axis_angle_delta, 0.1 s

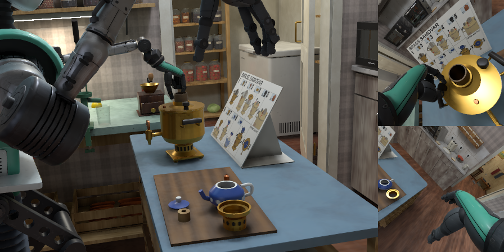R 366 -470 468, 1 0 -100, 100 1 1, 96, tips 15 -12 123, 21 106 124, 4 106 125, -13 107 122, -28 104 102. L 620 408 219, 0 0 -100, -99 12 0, 2, tips 5 -36 125, 26 -62 125, 7 -44 70, -10 -42 62, -21 -41 56. Base. Camera -4 -1128 546, 39 88 -26, 91 -41 -5

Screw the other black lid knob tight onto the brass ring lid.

right position: 0.0 0.0 0.0
left position: 0.0 0.0 -0.1; gripper: 0.0; thumb: -0.1 -0.7 -0.1; index: 0.1 0.6 -0.1; middle: 0.0 0.0 0.0; ring: 0.0 0.0 0.0; little: 0.0 0.0 0.0
base: 0.0 0.0 0.0
